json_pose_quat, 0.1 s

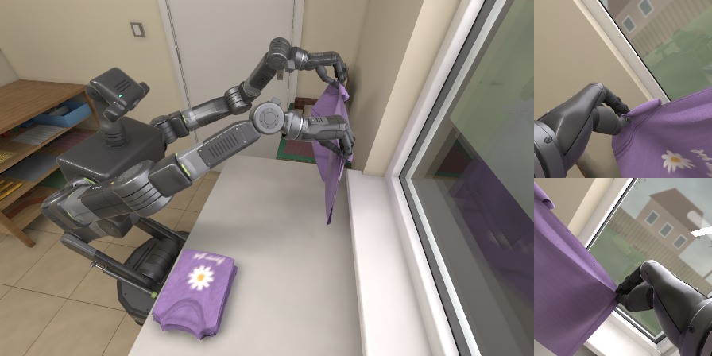R 768 47 397, 54 20 -82, 77 29 57, 0, tips 15 38 125, 21 49 125, 5 50 126, -12 46 122, -27 49 110. L 731 344 458, 63 16 -76, -74 -19 -65, 0, tips 17 -38 124, 22 -51 126, 7 -48 124, -12 -47 122, -28 -49 109. Base. Camera 726 -498 749, -21 72 -66, 96 28 1
{"right": {"position": [0.768, 0.047, 0.397], "rotation": [0.171, 0.543, 0.785, 0.246], "gripper": 0.000, "thumb": [0.015, 0.038, 0.125], "index": [0.021, 0.049, 0.125], "middle": [0.005, 0.050, 0.126], "ring": [-0.012, 0.046, 0.122], "little": [-0.027, 0.049, 0.110]}, "left": {"position": [0.731, 0.344, 0.458], "rotation": [0.271, -0.742, 0.575, -0.213], "gripper": 0.000, "thumb": [0.017, -0.038, 0.124], "index": [0.022, -0.051, 0.126], "middle": [0.007, -0.048, 0.124], "ring": [-0.012, -0.047, 0.122], "little": [-0.028, -0.049, 0.109]}, "base": [0.000, 0.000, 0.000]}

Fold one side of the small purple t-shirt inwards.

{"right": {"position": [0.766, 0.047, 0.409], "rotation": [0.169, 0.538, 0.788, 0.246], "thumb": [0.022, 0.084, 0.097], "index": [0.018, 0.023, 0.110], "middle": [0.005, 0.035, 0.118]}, "left": {"position": [0.730, 0.344, 0.471], "rotation": [0.272, -0.742, 0.575, -0.212], "thumb": [0.022, -0.081, 0.098], "index": [0.018, -0.024, 0.112], "middle": [0.005, -0.037, 0.118]}}
